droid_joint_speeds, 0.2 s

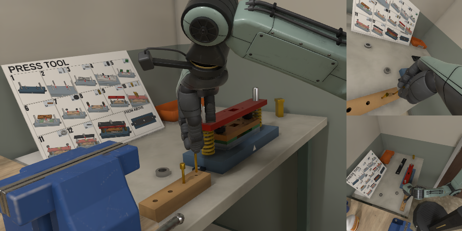R joints -83 -6 121 -38 -104 67, 241 346 100, 1 0 -100, 100 6 1, 0, tips 20 46 148, 31 64 150, 8 65 150, -13 49 72. Torso joints 752. Base. Camera -358 383 306, 97 0 -24, -2 -100 -8

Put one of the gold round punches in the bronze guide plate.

[0.00, 0.08, 0.18, -0.04, -0.20, -0.16, 1.00, 0.005, 0.005, 0.001, 0.000, 0.000, 0.000, 0.000, 0.000, 0.000, 0.000, 0.000, 0.000, 0.000, 0.000, 0.000, 0.00]
